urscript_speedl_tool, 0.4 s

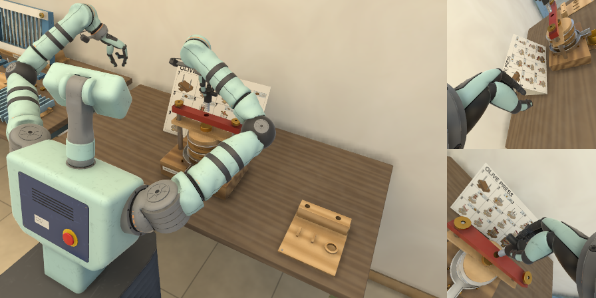R -25 586 1037, -1 100 0, 47 1 88, 19, tips 13 23 104, 20 53 105, 5 55 105. L -363 602 1247, -1 100 -1, -98 -1 -22, 6, tips 13 -26 104, 13 -53 105, 6 -36 62. Base. Camera 1720, 3 62 78, 100 -5 0

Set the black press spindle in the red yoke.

speedl(in_tool([0.001, -0.002, 0.026, 0.01, -0.03, 0.00]), a=5) # right
rq_move(243) # right
set_thumb([0.000, 0.000, 0.000]) # right
set_index([0.000, 0.000, 0.000]) # right
set_middle([0.000, 0.000, 0.000]) # right
speedl(in_tool([0.000, 0.000, 0.000, 0.00, 0.00, 0.00]), a=5) # left
rq_move(233) # left
set_thumb([0.000, 0.000, 0.000]) # left
set_index([0.000, 0.000, 0.000]) # left
set_middle([0.000, 0.000, 0.000]) # left
set_base([0.000, 0.000, 0.000])
